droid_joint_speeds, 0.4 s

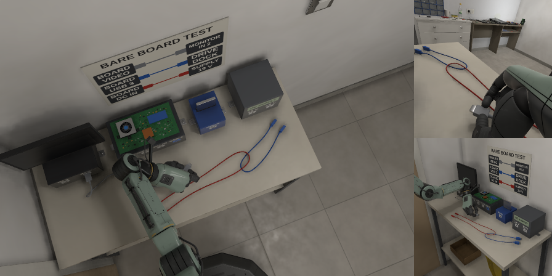R joints -15 31 55 -39 -111 156, 616 -22 33, 26 -35 -90, -75 -66 4, 6, tips 22 38 129, 24 72 131, 8 54 76, -14 51 68. Torso joints 724. Camera 354 -27 1418, 25 -7 -97, -28 -96 0

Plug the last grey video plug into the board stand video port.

[-0.27, -0.17, 0.38, -0.18, 0.09, -0.47, 1.00, 0.000, 0.000, 0.000, 0.000, 0.000, 0.000, 0.000, 0.000, 0.000, 0.000, 0.000, 0.000, 0.000]
